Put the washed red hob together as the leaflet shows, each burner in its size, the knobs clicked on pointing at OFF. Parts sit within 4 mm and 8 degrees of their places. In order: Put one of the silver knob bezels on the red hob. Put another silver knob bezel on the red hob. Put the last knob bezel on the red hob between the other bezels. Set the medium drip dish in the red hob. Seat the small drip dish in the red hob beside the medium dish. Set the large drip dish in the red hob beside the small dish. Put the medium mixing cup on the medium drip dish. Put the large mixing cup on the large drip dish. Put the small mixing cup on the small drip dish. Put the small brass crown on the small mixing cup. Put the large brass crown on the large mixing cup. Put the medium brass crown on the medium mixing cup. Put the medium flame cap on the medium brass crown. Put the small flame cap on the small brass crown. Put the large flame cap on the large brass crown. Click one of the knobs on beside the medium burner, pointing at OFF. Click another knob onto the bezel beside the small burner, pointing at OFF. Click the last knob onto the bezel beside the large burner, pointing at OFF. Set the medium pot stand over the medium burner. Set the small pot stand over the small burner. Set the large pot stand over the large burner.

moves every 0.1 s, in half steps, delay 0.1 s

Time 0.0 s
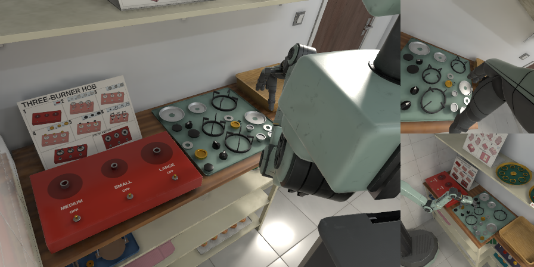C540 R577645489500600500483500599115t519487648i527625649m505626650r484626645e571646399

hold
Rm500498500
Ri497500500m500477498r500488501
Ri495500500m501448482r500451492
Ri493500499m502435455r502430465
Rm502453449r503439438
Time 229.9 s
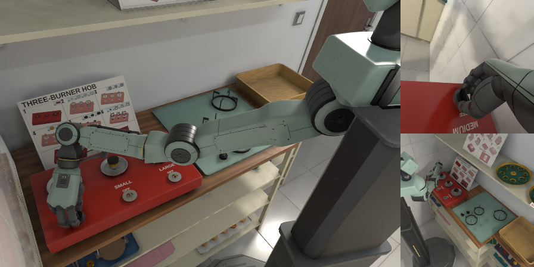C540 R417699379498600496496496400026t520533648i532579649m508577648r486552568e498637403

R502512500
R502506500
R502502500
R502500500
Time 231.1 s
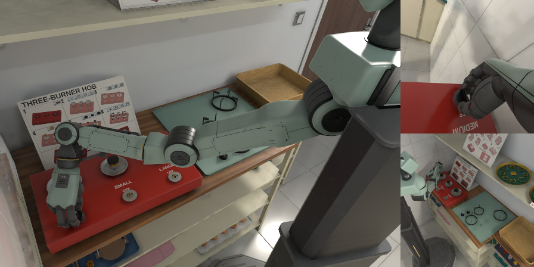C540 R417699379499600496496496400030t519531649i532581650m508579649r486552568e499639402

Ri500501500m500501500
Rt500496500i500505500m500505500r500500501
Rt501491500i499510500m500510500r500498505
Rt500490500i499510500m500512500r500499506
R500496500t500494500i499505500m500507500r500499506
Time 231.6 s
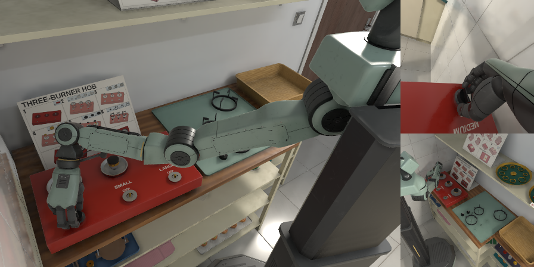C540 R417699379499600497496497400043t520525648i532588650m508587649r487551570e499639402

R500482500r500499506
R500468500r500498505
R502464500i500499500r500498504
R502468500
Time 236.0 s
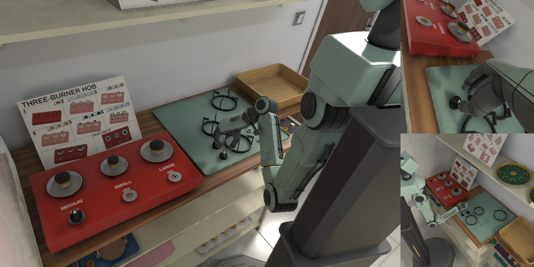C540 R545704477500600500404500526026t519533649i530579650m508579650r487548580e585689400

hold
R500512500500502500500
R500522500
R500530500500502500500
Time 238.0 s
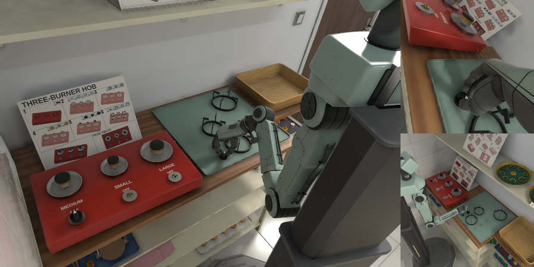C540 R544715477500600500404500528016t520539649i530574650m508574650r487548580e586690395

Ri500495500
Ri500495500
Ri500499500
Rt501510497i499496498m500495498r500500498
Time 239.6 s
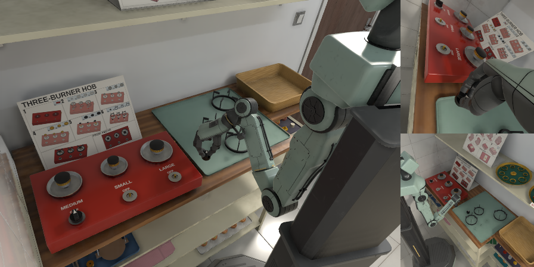C540 R521698458501600501400501505007t520542648i531569650m508569648r487550569e583689398

R422472436498478502500
R420478436498478502500
R418482436498478502500
R418482434498478502500
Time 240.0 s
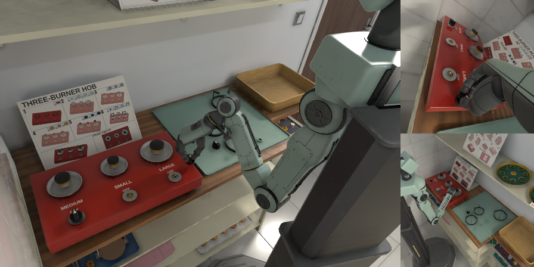C540 R504692443501600501401501489007t519542648i531569650m508569648r487551567e577689403

R418484434498478502500
R418488436498478502500
R418490436498478502500
R418492434498478502500
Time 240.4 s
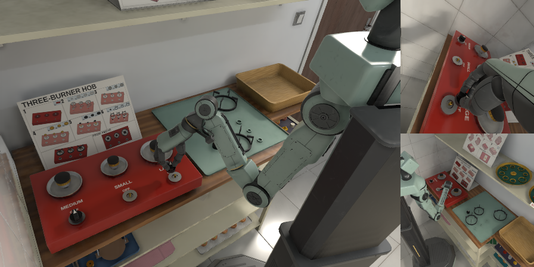C540 R486688429501600501404501472007t519542648i531569650m508569648r487551567e567687406

R418492434498478502500
R420492434498478502500
R425492440498480502500
R433492448498482502500
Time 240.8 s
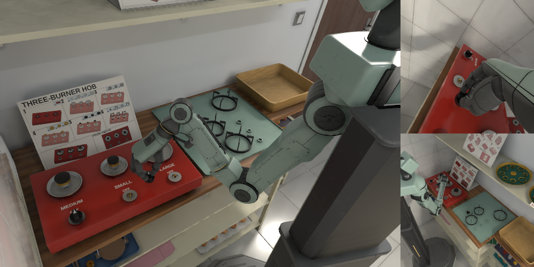C540 R468686414501600500410501456007t519542648i531569650m508569648r487551567e554683406

R446494457500486502500
R460496470500490502500t503521492i498488495m499491495
R479496485
R494498496
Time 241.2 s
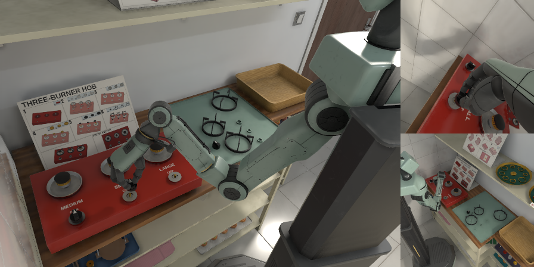C540 R456685404501600500416501446007t519542648i531569650m508569648r487551567e544680405

hold
hold
R500512502496498500500
R498526502492494496500
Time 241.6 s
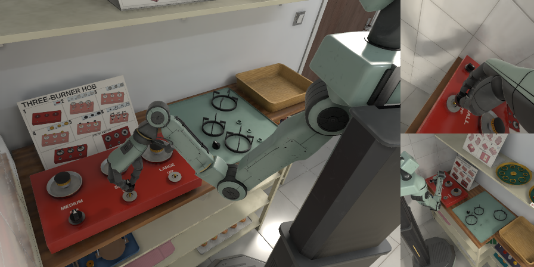C540 R455685403500600500416500446007t519542648i531569650m507569648r487551567e543679405

R498532502492494494500
R498528504494496496500
R500526502496498498500
R500524500
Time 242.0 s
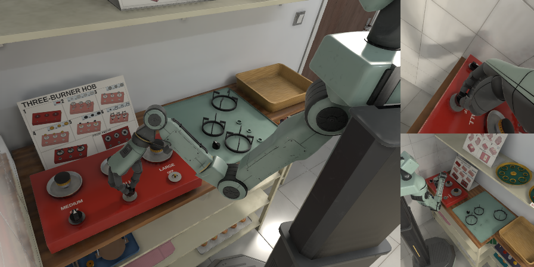C540 R455691404503600495418500443007t519542648i531569650m507569648r487551567e544680406

R500518500
R500512500
R500506500
hold
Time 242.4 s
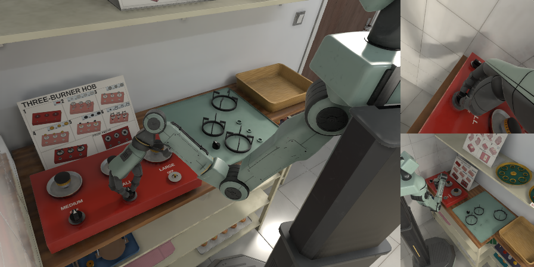C540 R455695404504600494418500443007t520542648i531569650m507569648r487551567e546680406

hold
R500512500
R500522500
R500532500i498489496
R500540500i497488496m500493497
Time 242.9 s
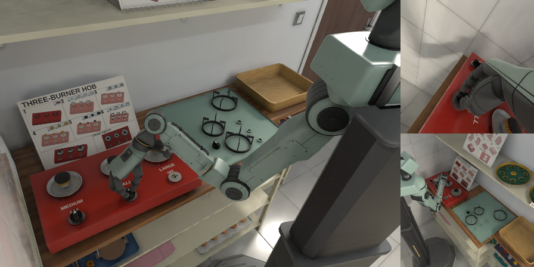C540 R455696404503600494418499443007t520542648i531569650m507569647r487551567e546680406

R500548500
R500554500
R498558500
R498560502
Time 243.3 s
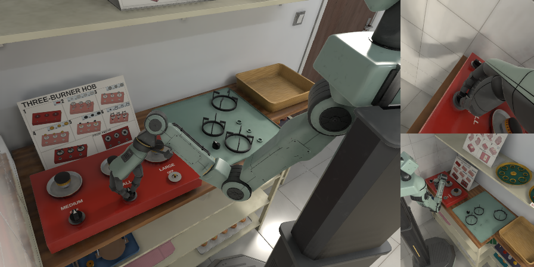C540 R455696403502600494418498443007t519542647i530569650m508569648r487551567e546680405

hold
hold
R498546500
R498532500
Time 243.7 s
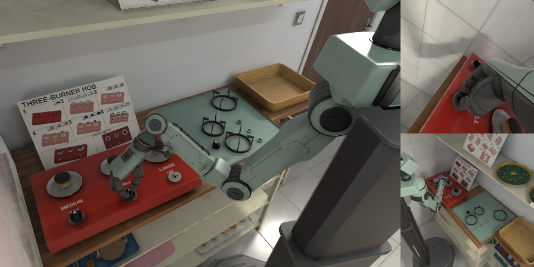C540 R455696403502600494418498443007t519542647i530569650m508568647r487551567e546680406

R498520502
R500512502
R500506500
R500500500
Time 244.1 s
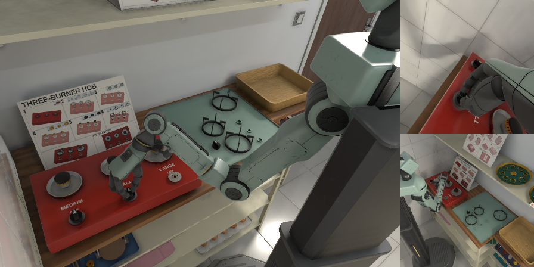C540 R455696403504600493418499443007t519542647i530569650m508568647r487551567e546681406

R500498502
R500496500
hold
hold
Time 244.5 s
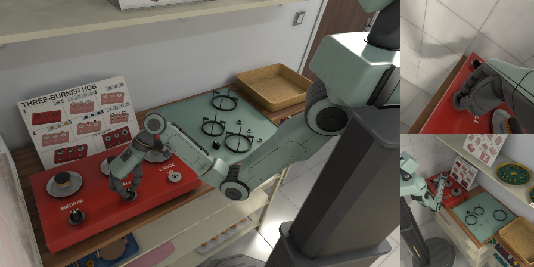C540 R455696404504600494418499443007t519542647i530569650m508569648r487551567e546681406

R500498500t501511497i499494498m500496499
Rt499500500i500499500m500499500
Rt500499500i500501500m500501500
R500500502
Rt500500499i500501499m500501499
Ri500501500m500501500
Rt500495500i500505500m500505500r500500501
Rt500490501i500511500m500510501r500498506
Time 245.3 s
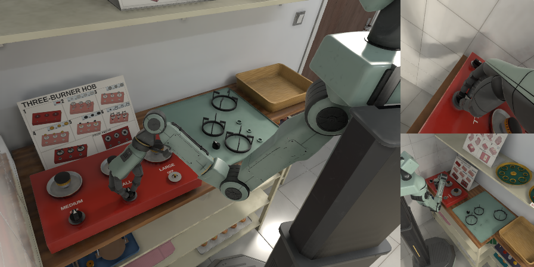C540 R455696404504600494418500443012t519540647i530572650m508571648r487551567e546680406

Rt500488501i500513500m500513501r500499507
R500498500t500488501i500513500m500514502r500499508
R502480502t500490500i500510500m500511501r500499506
R508462508500504502500r500499505
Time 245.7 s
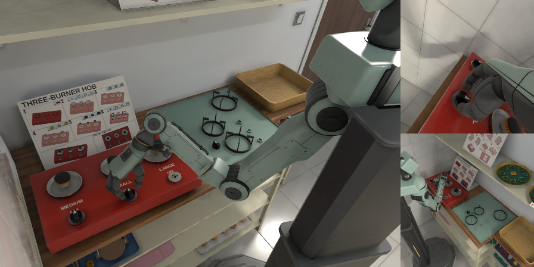C540 R455695404504600494418500443041t519526649i530586650m508586650r487550575e546680406

R525462525500512502500
R545474546502522500500r500500502
R557490561502528500500
R566504570500532500500
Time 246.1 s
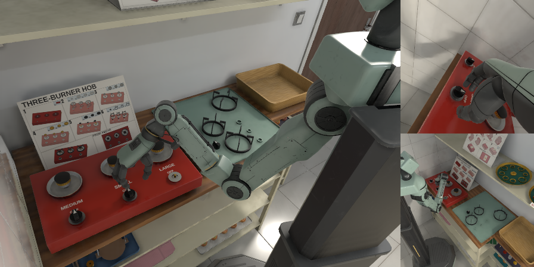C540 R461688411502600495412499453050t519522648i530591650m508591650r487549579e548681407

R568510572500534500500
R568512572502534500500
R568512572502534500500
R568512572502534500500
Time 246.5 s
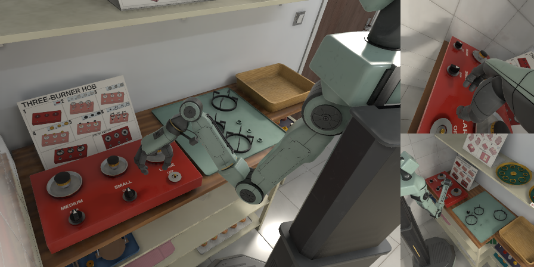C540 R476690427499600494403498478050t519522648i530591650m508591650r487549580e561686407

R566512572504534498500
R566512572504534498500
R566512572502534500500
R568514572502534500500
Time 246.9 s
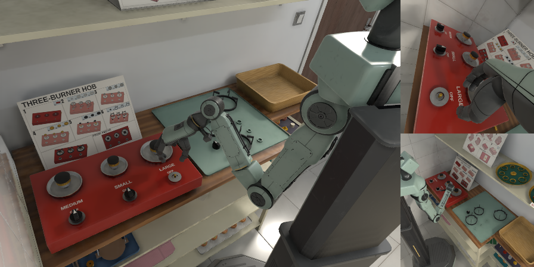C540 R491692443497600496400498504050t519522648i530591650m508591650r487549580e572688404

R568514572502534498500
R568516572504534498500
R566520572504536498500
R566522572502536498500
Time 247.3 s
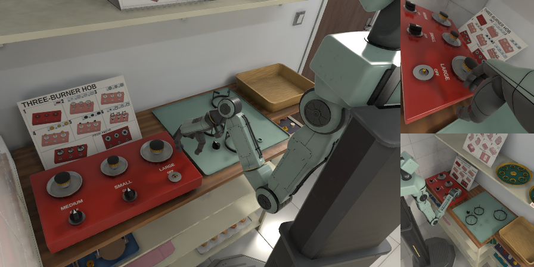C540 R506695459496600498405497530050t519522648i530591650m508591650r487549580e579689401

R566524572502534498500
R568526572504534498500
R568528572504534498500
R566528572504534498500
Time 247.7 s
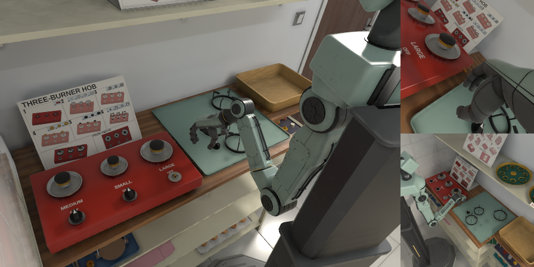C540 R521700475496600499416497554050t519522648i530591650m508591650r487549580e583689399

R562526567504532498500
R555524561504528498500
R543520548502522498500
R532516536502518498500
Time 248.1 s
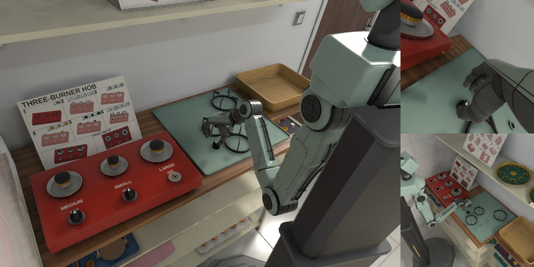C540 R534705490497600501430497572050t519522648i530591650m508591650r487549580e584689398

R517508519
hold
R500502500
hold
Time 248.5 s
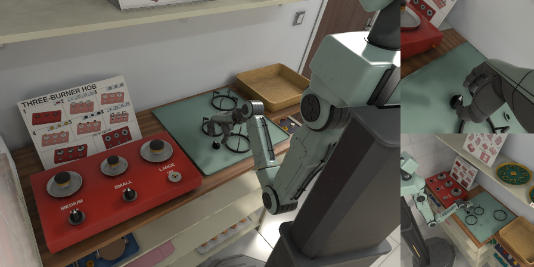C540 R537707493497600502434497575050t519522648i530591650m508591650r487549580e584689399

hold
hold
R500512500
R500524500
R500530500
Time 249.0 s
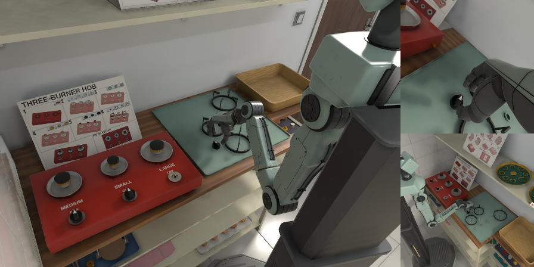C540 R537708493498600502434497575050t519522648i530591650m508591650r487549580e584689398

R500532500
R500530500
R500522500
R500516498
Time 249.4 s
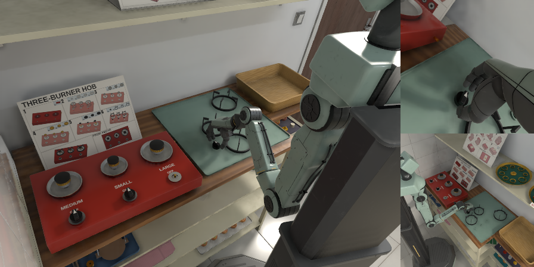C540 R537715493498600502434497575050t519522648i530591650m508591650r487549580e585690396

R500510500
hold
R500502500
hold
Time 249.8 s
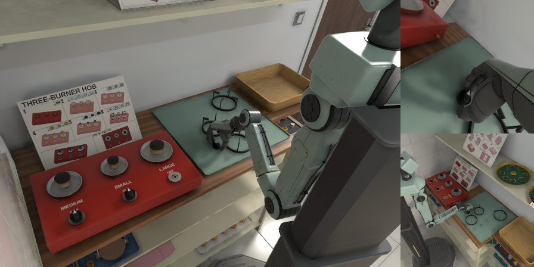C540 R537717493498600502434497575050t519522648i530591650m508591650r487549580e586690395

hold
Rt500501500i500498500m500498500
Rt500505500i500495500m500495500
hold
Ri500495500m500495500
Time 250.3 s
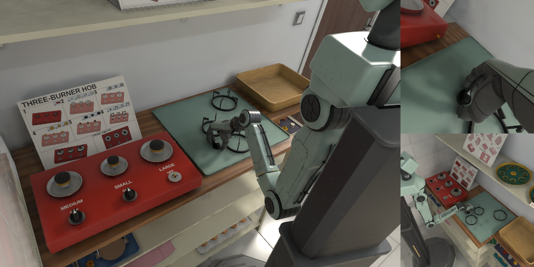C540 R537718493498600502434497575047t519523648i530589650m508589650r487549580e586690395

Rt500503500i500495500m500495500
Ri500495500m500495500
Rt500503500i500495500m500495500
Rt500503500i500495500m500495500
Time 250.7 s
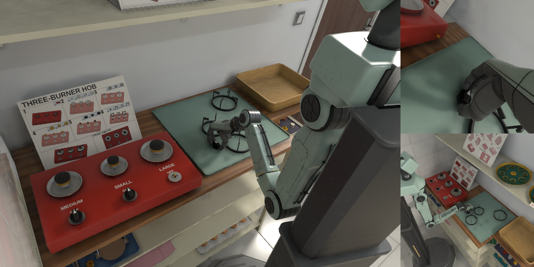C540 R537718493498600502434497575036t519527648i530582650m508582650r487549580e586690395

Rt500503500i500495500m500495500
Rt500499500i500495500m500501500
Rt501511498i500495499m500495498r500500499
Rt502524494i499491497m500490496r500500496
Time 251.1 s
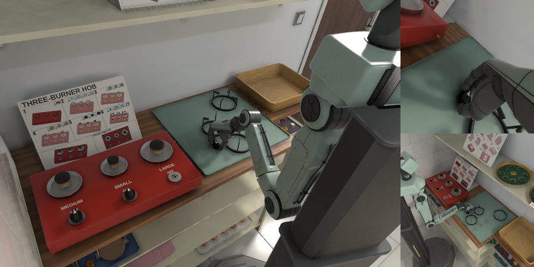C540 R537717493498600502434497575032t519527649i531578650m508579650r487549580e586690395

R500496498t503527493i499490496m500488495
R496482492500502500500t502522494m500490496r500500496
R489468485t502523494i498488497m499488496r500500497
R476462465t502524494i498488497r500500497
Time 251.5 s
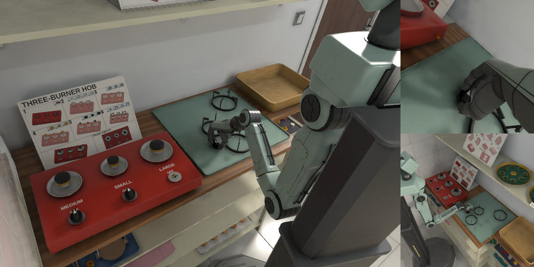C540 R537716492498600502435497576028t520530648i531577650m508578649r487549576e586690394

R461464444t502525493r500500497
R452466429500502500500t502527492i498487496m500487495r500501497
R448466421t503530491i498485495m500485494r500501497
R446466421500502500500t503532489i497484494m500484493r500501497
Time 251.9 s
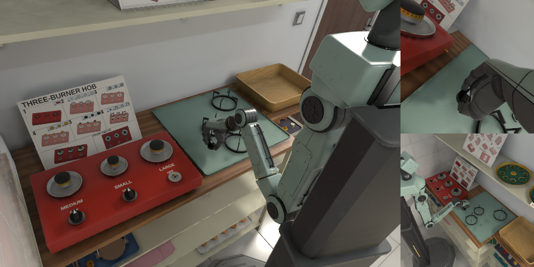C540 R529708481498600503436497577028t520530648i531577650m508578650r487549572e587690390

R446468421r500501497
R446468423i497484495
R448468425498502500500r499502499
R448468425
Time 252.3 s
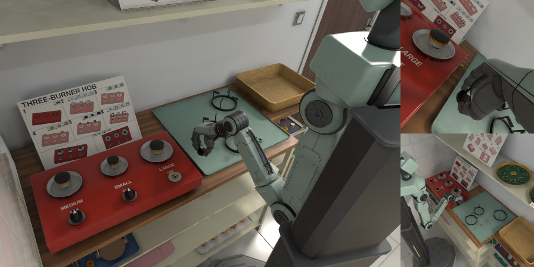C540 R517700463498600504437496577028t520531648i531577650m508578650r487551568e591689388

R448470427
R450470429498500502500
R450470429498502502500
R450472429498502500500
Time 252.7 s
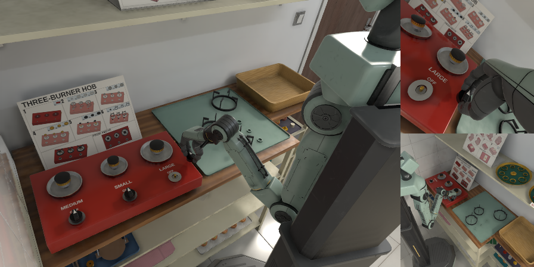C540 R506693447498600504438496578028t520531648i531577650m508578650r486552568e589690391

R452472433
R459476440498500500500
R467482454
R478488471
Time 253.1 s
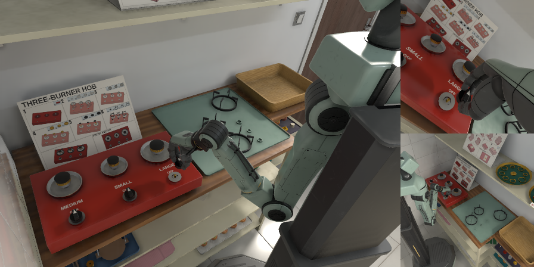C540 R496687432498600504439496579028t520531648i531577650m508578650r486552568e580690394

R491494488498500500500
hold
hold
hold
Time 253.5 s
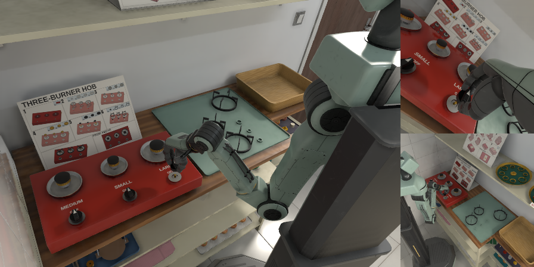C540 R493685428498600503439496579028t520531648i531577650m508578650r486552568e577689394

hold
R500518502500498500500
R500534502500496500500
R502540502500496500500
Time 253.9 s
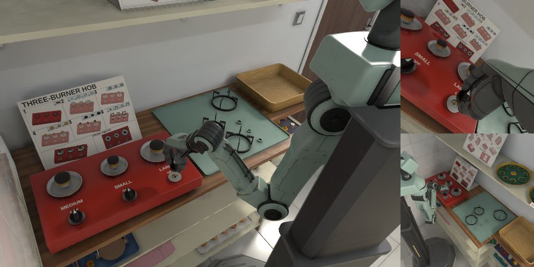C540 R493687428498600503439497579028t520531648i531577650m508578650r486552568e578689394

R502538502500496500500
R500532500
R500526500
R500518500
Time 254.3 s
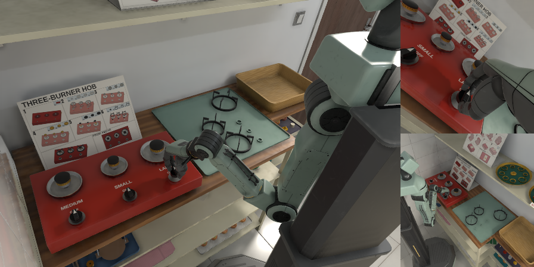C540 R493695428498600503437497577028t520531648i531577650m508578650r486552568e585690393

R500512500
hold
R500502500
hold
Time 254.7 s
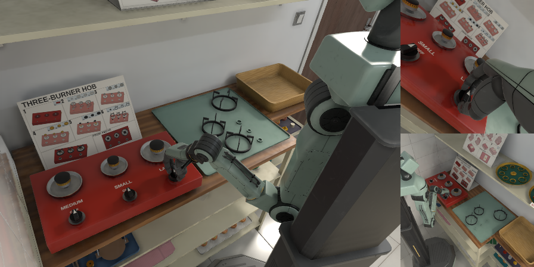C540 R493698428498600503437497577028t520531648i531577650m508578650r486552568e587690392

hold
R500506500
R500512500
R500518500
R500524500
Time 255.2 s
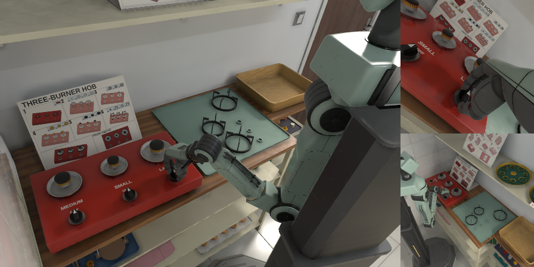C540 R493698428497600503437496577027t520531648i531577650m508578649r486552568e587690392

R500528500
R500528500
R500528500
hold
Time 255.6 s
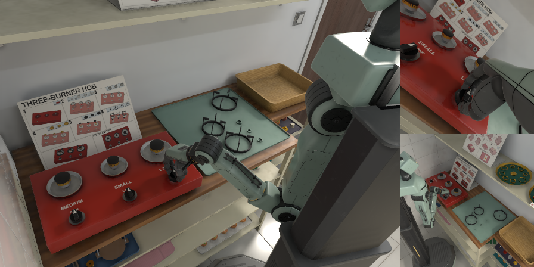C540 R493699428496600503437495577027t519531648i531577650m508576649r486552568e588690392

R500528500
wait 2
R500522500
R500516500
R500510500
R500506500
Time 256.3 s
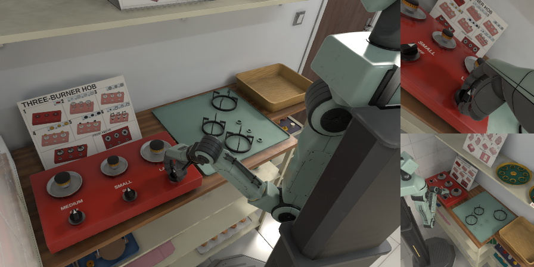C540 R493699428497600503437496577026t518531648i531577650m508576649r486552568e588690392

R500502500
R500500500
R500500500
R502498500
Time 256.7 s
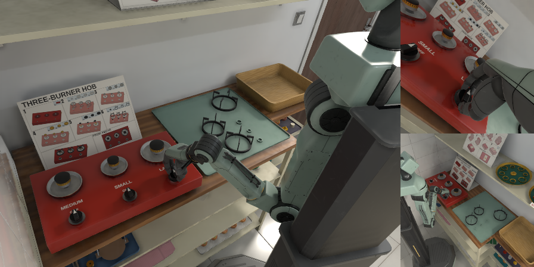C540 R493699428498600502437497577027t519531648i531577650m508576649r486552568e587690392

hold
hold
R500502500
R500504500
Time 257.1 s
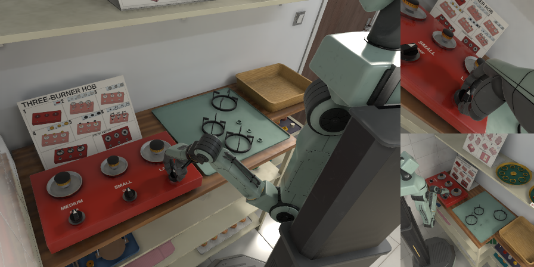C540 R493699428498600503437497577027t519531648i531577650m508576649r486552568e587690392

hold
hold
Rt503524493i498488496m499489496
R500500500t501508499i499496499m500496499
